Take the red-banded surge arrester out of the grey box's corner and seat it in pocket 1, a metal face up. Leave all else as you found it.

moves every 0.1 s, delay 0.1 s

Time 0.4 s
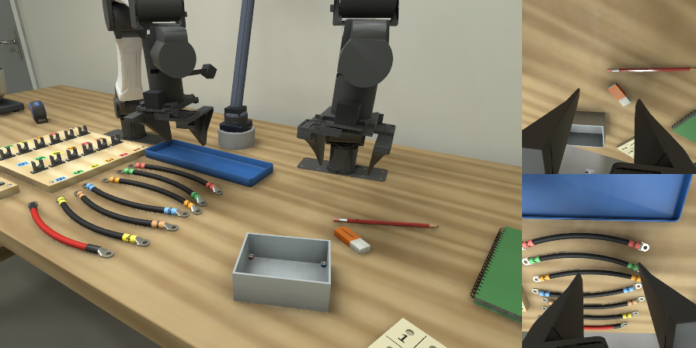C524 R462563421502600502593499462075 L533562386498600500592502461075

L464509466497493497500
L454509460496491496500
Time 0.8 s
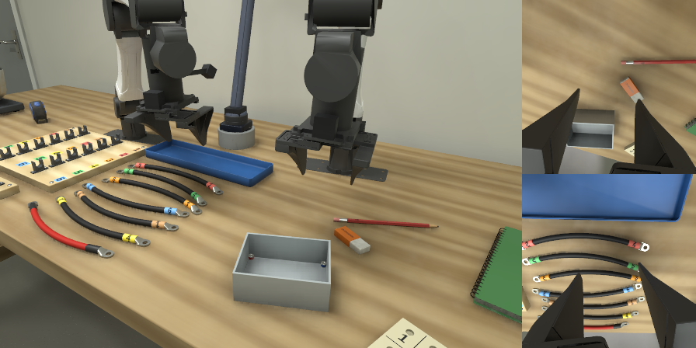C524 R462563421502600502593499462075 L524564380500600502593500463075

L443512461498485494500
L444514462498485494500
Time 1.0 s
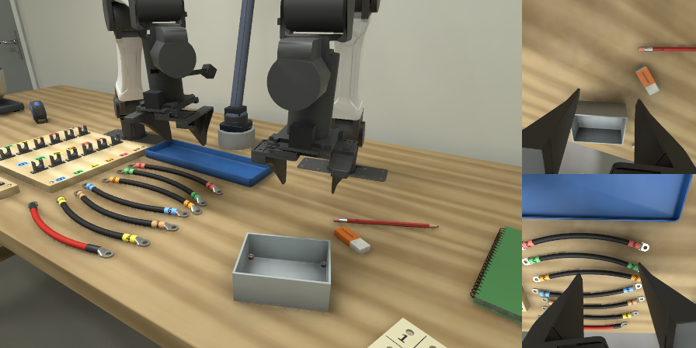C524 R462563421502600502593499462075 L515566374502600501594498466075

L447515465499486495500
L451515469499488495500
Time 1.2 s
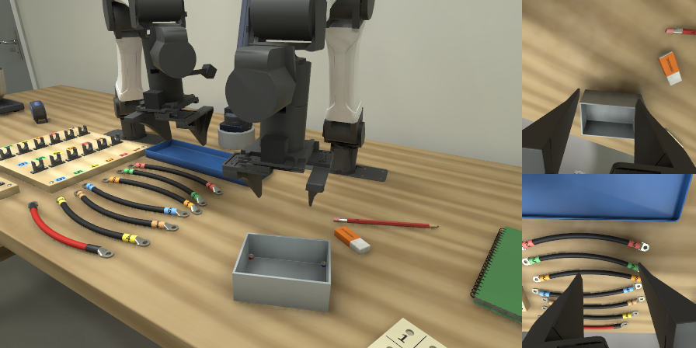C524 R462563421502600502593499462075 L506568367503600499596497471075

L455515473500490495500
L462514480501492495500
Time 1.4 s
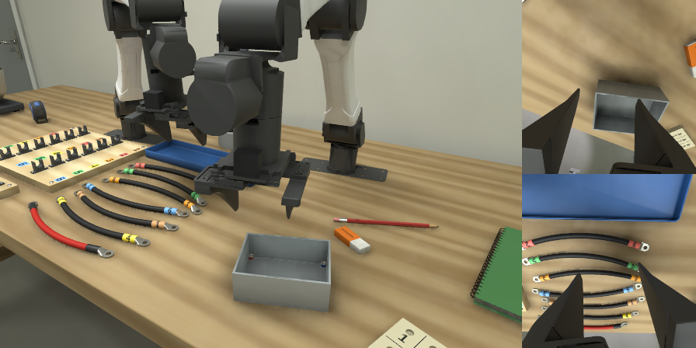C524 R462563421502600502593499462075 L498570362503600498597496475075

L471512486502493495500
L483510494
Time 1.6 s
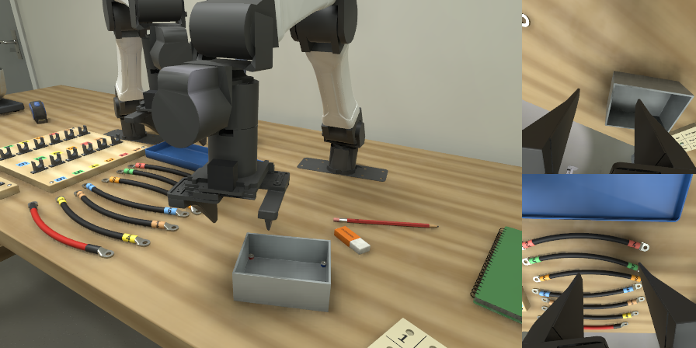C524 R462563421502600502593499462075 L491571358503600496597496478075

L494506499
hold
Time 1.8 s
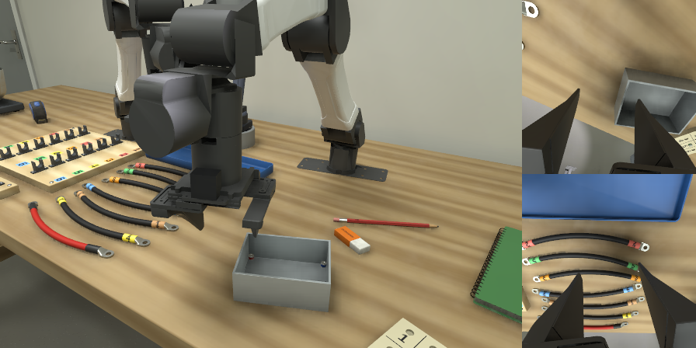C524 R462563421502600502593499462075 L487573356503600497598496480075

L503503503
hold
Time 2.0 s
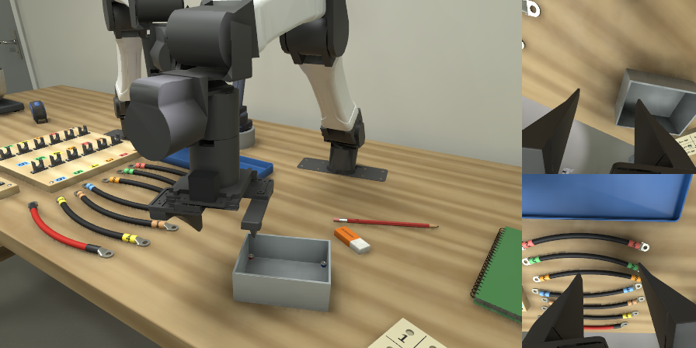C524 R462563421502600502593499462075 L487573356504600498598495481075

hold
hold
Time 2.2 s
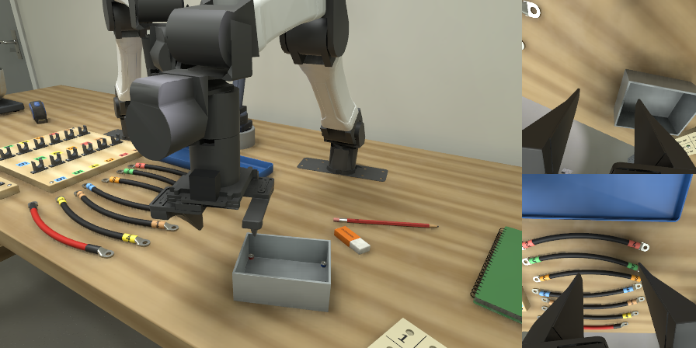C524 R462563421502600502593499462075 L487572357505600498598495481075

L501504501
L498500500498499500500
L494498499496499503500
L493503500
L492509501496499503500
